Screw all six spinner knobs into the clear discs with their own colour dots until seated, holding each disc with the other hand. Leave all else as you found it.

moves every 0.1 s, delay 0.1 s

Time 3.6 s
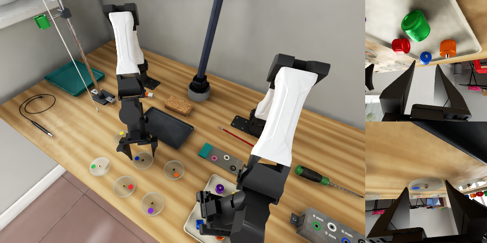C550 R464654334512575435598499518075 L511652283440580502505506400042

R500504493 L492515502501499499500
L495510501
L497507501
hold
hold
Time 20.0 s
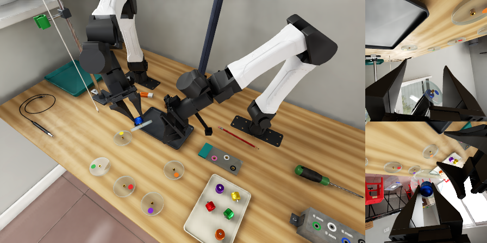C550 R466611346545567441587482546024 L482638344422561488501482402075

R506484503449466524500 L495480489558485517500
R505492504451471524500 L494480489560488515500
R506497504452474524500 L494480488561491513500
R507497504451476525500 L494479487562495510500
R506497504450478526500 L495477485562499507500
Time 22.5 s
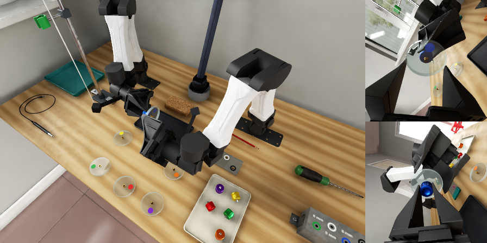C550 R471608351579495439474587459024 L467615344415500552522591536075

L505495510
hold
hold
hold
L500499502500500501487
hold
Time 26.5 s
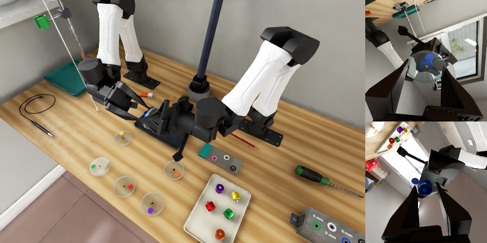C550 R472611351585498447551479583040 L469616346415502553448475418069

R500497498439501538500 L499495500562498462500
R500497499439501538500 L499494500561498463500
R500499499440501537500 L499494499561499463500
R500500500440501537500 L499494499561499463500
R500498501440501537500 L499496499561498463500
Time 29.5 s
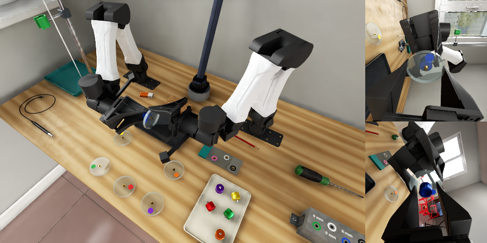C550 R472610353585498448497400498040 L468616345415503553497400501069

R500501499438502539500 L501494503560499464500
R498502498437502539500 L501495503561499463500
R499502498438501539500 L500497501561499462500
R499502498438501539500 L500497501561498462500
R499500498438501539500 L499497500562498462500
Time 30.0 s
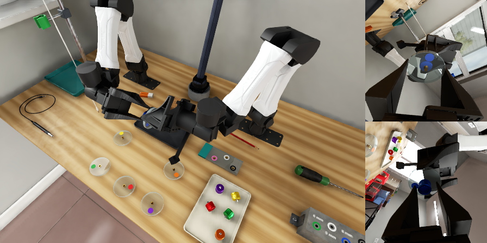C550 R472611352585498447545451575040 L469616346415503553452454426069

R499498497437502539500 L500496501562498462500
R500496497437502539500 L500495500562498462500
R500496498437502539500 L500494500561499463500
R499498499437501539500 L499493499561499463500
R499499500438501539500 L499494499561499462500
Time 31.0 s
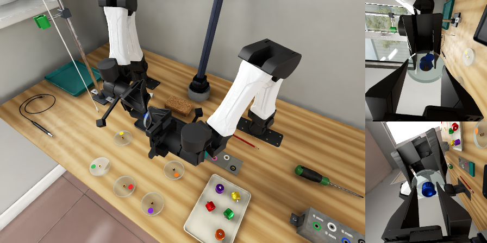C550 R471610351585498447495599488040 L468614347415503552511599513069

L500500497521499487500
hold
R500501501498500501500
L500500501501500500500
hold
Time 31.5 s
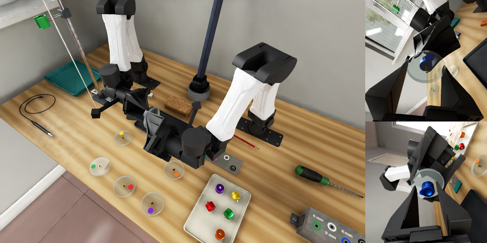C550 R472609351585498447479590462040 L468614346415503552527589538069

hold
R500501499520499487480 L501496499479501514500
R501500498540498473500 L500494500458502527500
R500499497555497464500 L499493501442502536500
R500498498559497462500 L499496500437502539500
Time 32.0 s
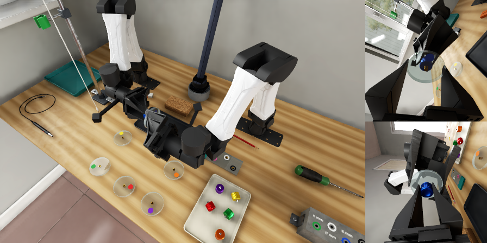C550 R471610351585497448497599490024 L469615347415503553511599511069

R502498499560497462500 L500499499436502540500
R503498501561497462495 L501502500437502540500
R503499502561497462500 L500503500437502540500
R503501502562497462500 L500503500438502539500
R502499502561497462500 L499502499437502539500
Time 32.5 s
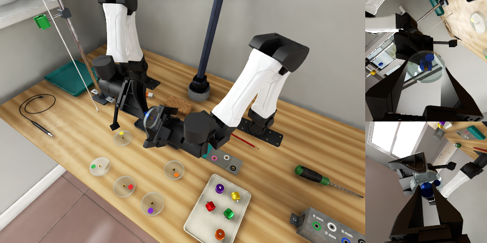C550 R471612350585497447542563565024 L469615347415503553462566435069

R502498502562497462500 L499501498437501539500
R502497503562497462500 L499501499437501539500
R502496502562498462500 L500501499438502539500
R502496502562498462500 L499503499438502539500
R502497501562499461500 L499504499438502538500
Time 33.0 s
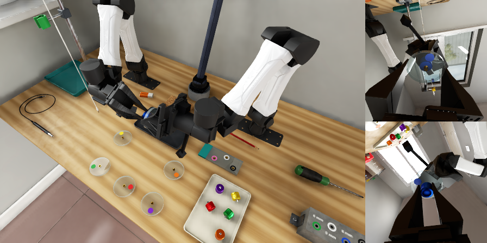C550 R472612352585498448544449574024 L469616345415502553453451426069

R502498502561499461500 L499503500438502538500
R501498502562499462500 L499501500438502538500
R500498501562499462500 L499500500438502539500
R500498500556499465516 L500498500444502536500
R499497499521500486500 L500496501479501514500
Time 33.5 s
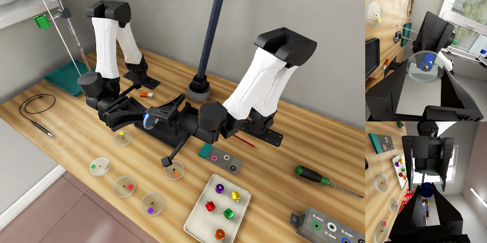C550 R473612353585498448501400505024 L468616345415503553494400495069

R497497498481501511500 L499493502517500490500
R500499498453501529500 L500494500544498473500
R500499497441502537500 L500494500556498466500
R499500498438502538500 L500494501559498464500
R499501498437502539500 L499494502561499463500
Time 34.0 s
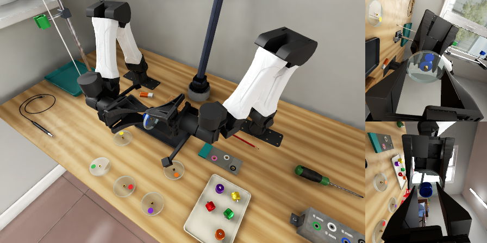C550 R473612352585498448513404524040 L469616345415503552482405476069

R500502499437502539500 L500496501561499463500
R500502499437501539500 L500497500561498462500
R499500498438501539500 L500497500561498462500
R498499497437502539500 L499496501562498462500
R499497498437502539500 L499494501561498462500
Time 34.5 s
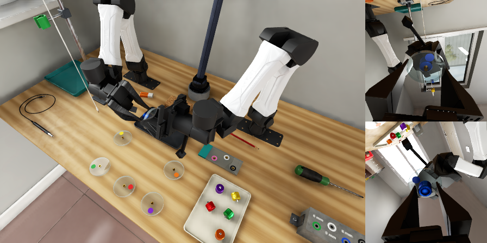C550 R472612351585498448551483584040 L469617346415503553447485416069

R499497499437502539500 L499493500561499462500
R500498499438502539500 L499492499561499463500
R500499499438501539500 L499494499561498463500
R500498500438501539500 L499496500561498462500
R499496501438501538500 L500498500561499462500
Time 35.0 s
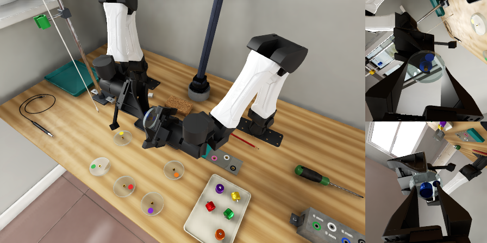C550 R472612350585498448527586542040 L469615346415503553477588458069

R500497502438501538500 L499498500561499462500
R501498503445501534480 L499498499555498466500
R502496502479500513500 L500495498520499488500
R502494499517499488500 L500493497480500514500
R500498498546499471500 L500496500452501531500
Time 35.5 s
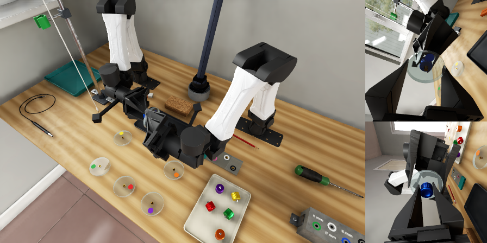C550 R472610351585498448488597477024 L468614346415502553517596522069

R500498499557498464500 L500498500441501538500
R501498499560498462495 L501499500437501540500
R502498500560498462500 L502502499437501540500
R502500501561498462500 L501503499437501539500
R502501502561498462500 L500503499438501539500
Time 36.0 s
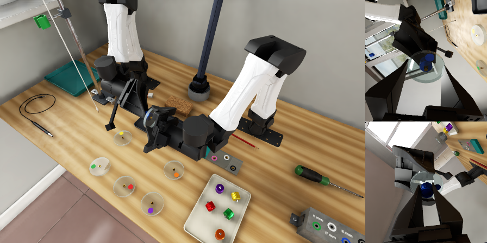C550 R471611350585498447534579551024 L469615347415502553470580448069

R502500502561498461500 L500502499438501539500
R502499502562498461500 L500502498438501538500
R502498502562498461500 L500501498437501539500
R501496502561498461500 L499500499437501539500
R501496502561498461500 L499502499437502538500
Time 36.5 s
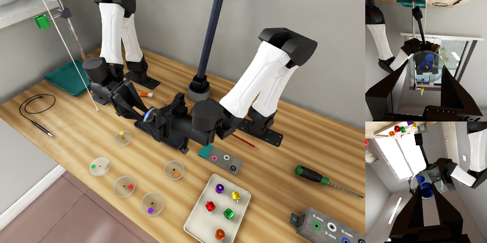C550 R472613351585498447550470581024 L469616346415502552449470419069

R501496502561498461500 L499503499438502538500
R500497503561498462500 L500502500438502538500
R500498503562498462500 L500501500438502538500
R500498502563499461500 L500499500438502539500
R499497500557499465516 L500498499445502535500
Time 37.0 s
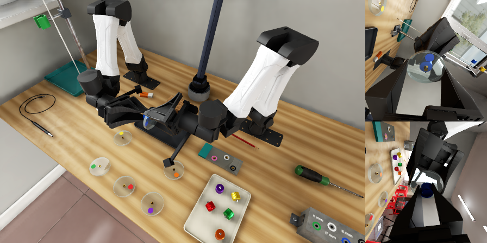C550 R473612353585498448507401515024 L468616345415503552488402487069

R498497499522500486500 L500496501479501514500
R497497497481501511500 L499493501517500490500
R499499498453501529500 L500493500544499473500
R499499497441502536500 L501493499556498466500
R499500498437502539500 L501493502560498464500
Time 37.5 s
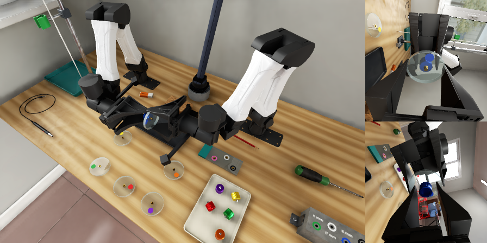C550 R473611352585498448502400507040 L468616345415503553492400494069

R498502498437502539500 L501494502561498463500
R499502499437502539500 L501496502561499463500
R500501499438501539500 L500497501561499462500
R500500498438501539500 L500497501561499462500
R499498498437502539500 L499496501561498462500
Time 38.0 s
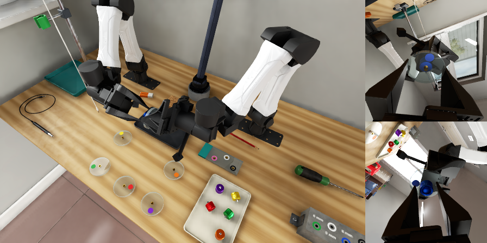C550 R472612351585498448550472582040 L469616346415503553448473419069

R499498498437502539500 L499495501562498462500
R499497499437502539500 L499495500561498462500
R499498499438501539500 L499495499561499462500
R500499500438501539500 L499494499561499463500
R500498501438501538500 L499495499561498463500
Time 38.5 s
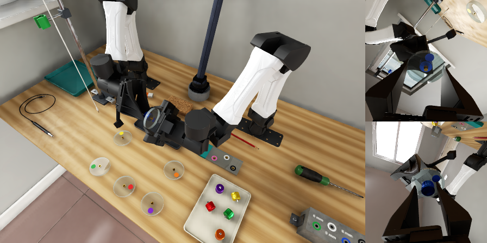C550 R472612350585498447537573558040 L469616347415503553467575443069

R500496501437501539500 L499497499561498462500
R500497502438501539500 L499498499561499462500
R501498503441501537500 L499499499558499464500
R502500503459501525500 L500500498541499474500
R502501502479500513500 L500499498521499487500
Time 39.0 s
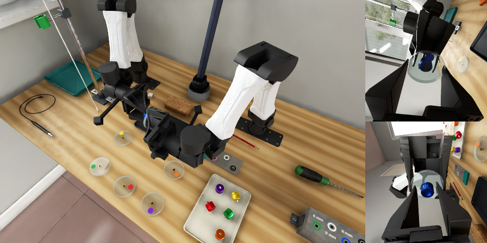C550 R472610351585498448485595472040 L468615347415502553520594528069

L500498500
R501501501
R501501500503500498477 L500500500497500502500
R500499498519500487500 L500497500480501513500
R500497497537499475500 L500495500461501525500
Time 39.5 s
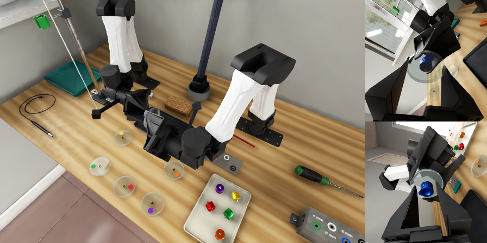C550 R472610351585498448480591464025 L468615346415502553525590535069

R501496497550499467500 L499493500447502534500
R501497498555498464500 L500495501442502537500
R502497499556498464492 L501498500441501538500
R502497499557498464500 L501500500441501538500
R502499500557498464500 L500501500440501538500
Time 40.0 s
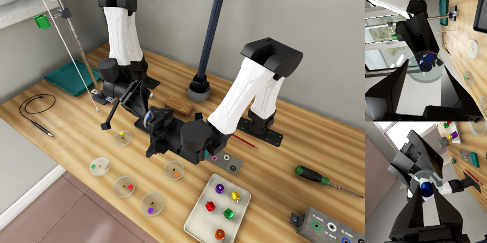C550 R472612350585497447527588539024 L469615347415503553478590461069

R502501501558498463500 L499501500440501538500
R501500502558498463500 L498501499440501538500
R501499501558498463500 L498500498440501538500
R501498501557497464500 L498500498441501537500
R502496502557497464500 L499499498441501537500
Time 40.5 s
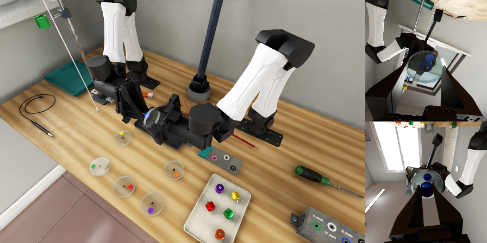C550 R472613351585498447553502585024 L469616346415502553447504415069

R502496502557498464500 L499499498441501537500
R502496503557498464500 L499499499441501537500
R502497503558498464500 L499502499442502536500
R502498502558498464500 L499503499442502536500
R502498503559498463500 L499502499441501536500
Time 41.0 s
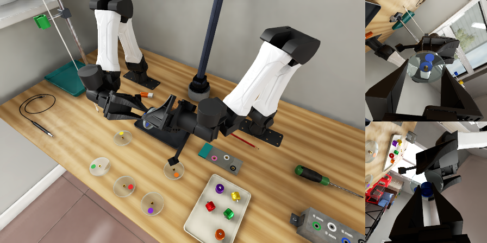C550 R473612352585498447527416546024 L469616345415503553469416455069

R502500503556498465500 L500501499445501535500
R501500502541499475500 L500501500461501525500
R499500502525499485500 L500500500478500514500
hold
L500500499
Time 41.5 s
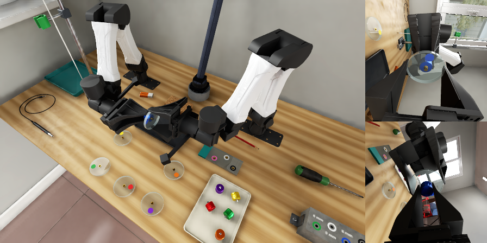C550 R473612353585498447493401492024 L468617345415503553503401510069

R500501501
hold
R500501501504499498522
R499500500502500499500 L500501500498500501500
R498499499500501500500 L500502501499500500500
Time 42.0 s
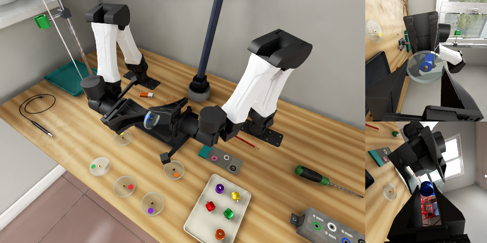C550 R473612353585498447492401491046 L469617345415503553504401511069

R499499499500506500500 L500502502500500500500
R499499498501513500500
R497498497503524501500
R497497496504532502500
R498498497504535502500
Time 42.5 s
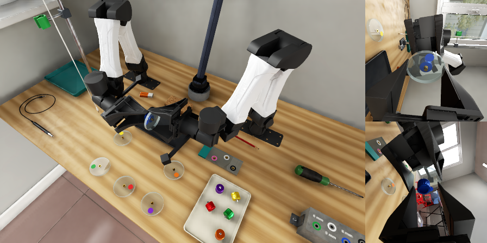C550 R472611351573499432491401491046 L469618345415503553503401510069

R498500497504534502500
R498502498505530502500
R499502498504524502500
R499501500503517502500
R499501501501510501500
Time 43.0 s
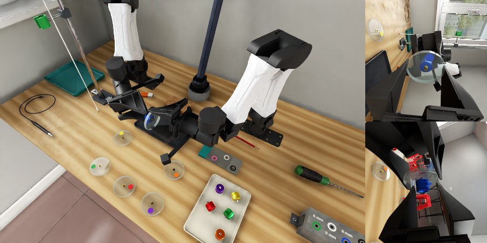C550 R472611350534506406489401490046 L469618345415503553503401510069

R500500501501505501500
R500501501501502501471
hold
R501500501500500500500
hold
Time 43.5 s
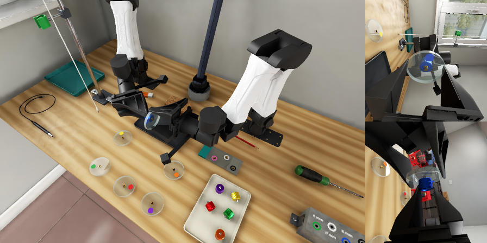C550 R472612350530508405490401488024 L469617345415503553504401511069

hold
R501497501499500500492
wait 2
R500498499 L500500500500500500510
R499498499 L501501500
R496500501500500503500 L507501497
R493503502501499509500 L516501492502499499500
R491508495502498521500 L528503483510492493500
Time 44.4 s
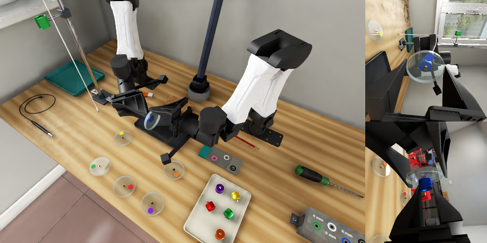C550 R471612350530509405491401488024 L469618345415503553503401511075

R492513485504497533500 L536506477519485486467
R495515479505495540500 L537508478526479481500
R496514477504492543500 L535512481530476479500
R498515477505489544500 L533515484533474478500
R501516478506486544500 L531518485534472479500
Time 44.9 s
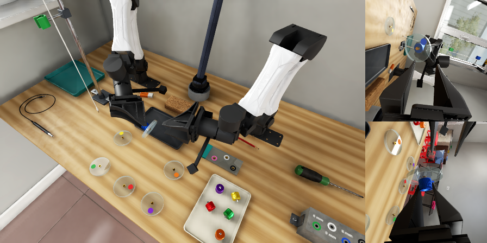C550 R469620344527532409543412481024 L484621336406509531483404477042

R502515480506484543500 L530519485534471480500
R501514480506482542500 L530520483534470481500
R499514479507479541500 L531520483534469482500
R498515477507478540500 L530518482533468484500
R499518475508477538500 L531516483532467486500
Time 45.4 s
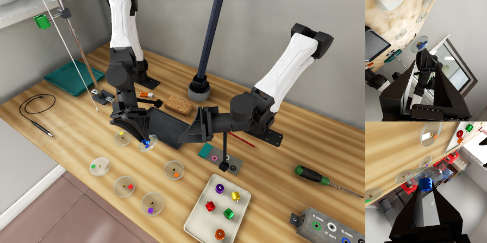C550 R469628337521555419587452490024 L495628330404527502479431431042

R501522474507477534500 L532515483530466487500
R503528474506481526500 L533515484529464488500
R504532475504487518500 L534515484527463489500
R504532479502493510500 L536516484526462490500
R503530484 L537515484525460491500
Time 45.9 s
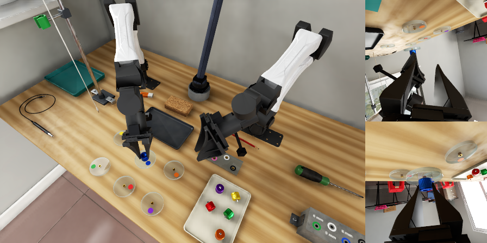C550 R469641326513572432599498517024 L511636322421554470519474405042

R502524489500498501500 L538515483523459491500
R502517491499499500500 L537514483520459492500
R502512494 L534514484517461493500
R502508496 L530512486513466494500
R501506498 L522509489509474495500
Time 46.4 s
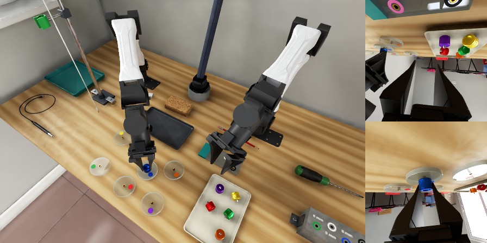C550 R469650322513573433598500518024 L526643316453574452569497428042

R499507500501500500518 L515506493506481497500
L508503496503489498500
hold
hold
R499503501
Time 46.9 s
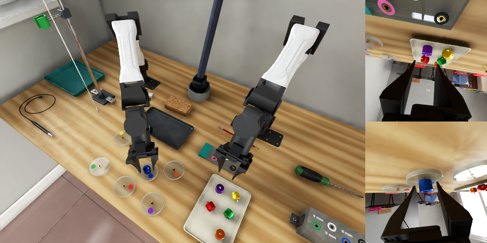C550 R469651322513572432598499518042 L531645314467579449582498443042

R499495506
R499486510
R499471507499500500500
R503462498497499500533
R506471479497499499500
R511487462497498499500
